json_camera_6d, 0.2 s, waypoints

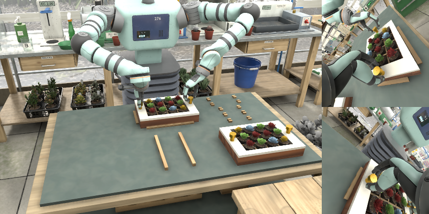R -93 -17 1279, 1 87 50, -2 -50 87, 31, tips 12 17 105, 18 61 106, 4 61 105. L 135 -43 1322, 1 87 50, 80 -30 51, 31, tips 12 -17 104, 18 -61 106, 3 -61 105. Base. Camera 699, 0 -87 -49
{"right": {"position": [-0.093, -0.017, 1.279], "rotation": [-1.000, 0.017, -0.008, -0.015, -0.497, 0.868], "gripper": 0.031, "thumb": [0.012, 0.017, 0.105], "index": [0.018, 0.061, 0.106], "middle": [0.004, 0.061, 0.105]}, "left": {"position": [0.135, -0.043, 1.322], "rotation": [-0.594, -0.398, 0.699, 0.804, -0.305, 0.510], "gripper": 0.031, "thumb": [0.012, -0.017, 0.104], "index": [0.018, -0.061, 0.106], "middle": [0.003, -0.061, 0.105]}, "base": [0.000, 0.000, 0.000]}

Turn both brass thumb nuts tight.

{"right": {"position": [-0.094, -0.017, 1.279], "rotation": [-0.939, 0.170, -0.298, -0.343, -0.459, 0.819], "gripper": 0.032, "thumb": [0.013, 0.017, 0.105], "index": [0.018, 0.061, 0.106], "middle": [0.004, 0.061, 0.105]}, "left": {"position": [0.134, -0.042, 1.323], "rotation": [-0.827, -0.274, 0.491, 0.562, -0.419, 0.713], "gripper": 0.031, "thumb": [0.012, -0.017, 0.104], "index": [0.018, -0.061, 0.106], "middle": [0.003, -0.061, 0.105]}, "base": [0.000, 0.000, 0.000]}
